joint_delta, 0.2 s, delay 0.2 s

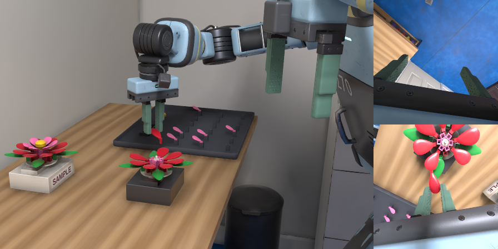R joints 96 29 -71 95 74 -101 119, 520 -137 126, 1 -1 -100, 85 53 0, 20. L joints 131 77 -72 130 -64 113 -107, 321 346 331, 1 0 -100, -25 97 0, 110. Torso joints 432. Base. Camera 475 902 470, -3 -95 -31, -100 3 2

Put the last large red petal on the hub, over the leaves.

R509434490426481508523497 L501500501500501500500500 B500500500
